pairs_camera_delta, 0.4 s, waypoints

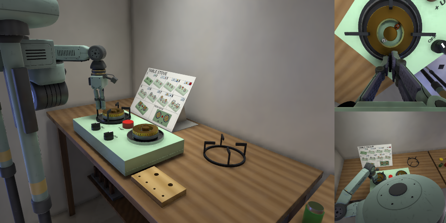R -317 -29 1076, -1 95 30, -8 30 -95, 5. Base. Camera 445, 3 -95 -31

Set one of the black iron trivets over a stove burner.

position x=+0 y=-1 z=+0 rotation rx=+0.0 ry=+0.1 rz=-0.3 grip=+12 | base forward=+0 left=+1 turn_left=+0.0
